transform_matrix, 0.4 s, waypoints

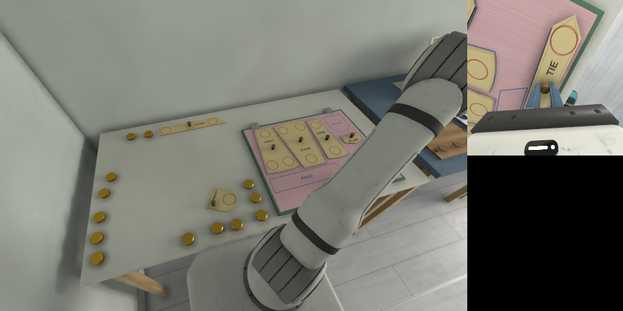R 288 -480 47, 0 1 -100, -90 -45 -1, 17. Base. Camera -4 129 718, 60 -17 -78, -28 -96 0
matrix: 0.446 -0.895 0.004 0.288 -0.895 -0.446 0.008 -0.480 -0.006 -0.008 -1.000 0.047; gripper: 0.017
base: 0.000 0.000 0.000

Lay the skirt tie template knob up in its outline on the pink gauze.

matrix: 0.447 -0.895 0.005 0.287 -0.895 -0.447 0.007 -0.478 -0.004 -0.007 -1.000 0.039; gripper: 0.014
